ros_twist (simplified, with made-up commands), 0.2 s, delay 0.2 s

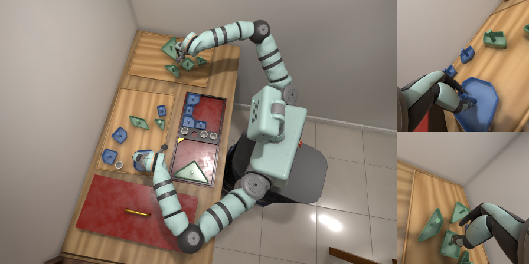R 679 -229 128, 0 0 -100, 82 -57 0, 13, tips 13 21 104, 13 57 106, 6 36 62. L 626 296 43, 0 0 -100, -99 -10 0, 3, tips 13 -27 105, 13 -50 106, 5 -36 62. Base. Camera 352 363 978, 10 -30 -95, -92 -40 3

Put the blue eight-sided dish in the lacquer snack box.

right_twist: {linear: {x: 0.000, y: 0.000, z: 0.000}, angular: {x: 0.00, y: 0.00, z: 0.00}}
right_gripper: {position: 0.013}
right_thumb: {thumb_x: 0.000, thumb_y: 0.000, thumb_z: 0.000}
right_index: {index_x: 0.000, index_y: 0.000, index_z: 0.000}
right_middle: {middle_x: 0.000, middle_y: 0.000, middle_z: 0.000}
left_twist: {linear: {x: -0.004, y: -0.006, z: 0.082}, angular: {x: 0.02, y: 0.00, z: -0.02}}
left_gripper: {position: 0.000}
left_thumb: {thumb_x: 0.000, thumb_y: -0.008, thumb_z: -0.002}
left_index: {index_x: 0.002, index_y: 0.008, index_z: -0.002}
left_middle: {middle_x: 0.000, middle_y: 0.000, middle_z: -0.012}
cmd_vel: {linear: {x: 0.000, y: 0.000}, angular: {z: 0.00}}
